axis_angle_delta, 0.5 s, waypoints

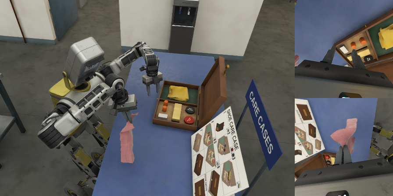R 401 -123 300, 23 10 -97, -88 -40 -25, 3. L 364 246 163, 16 -11 -98, 57 82 0, 50. Base. Camera 740 -721 1037, -29 69 -66, 91 42 3

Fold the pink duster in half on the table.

right position: -2.9 2.0 0.8; rotation: 0.09 -0.32 -0.94 21.2; gripper: 0.0
left position: 0.0 0.0 0.0
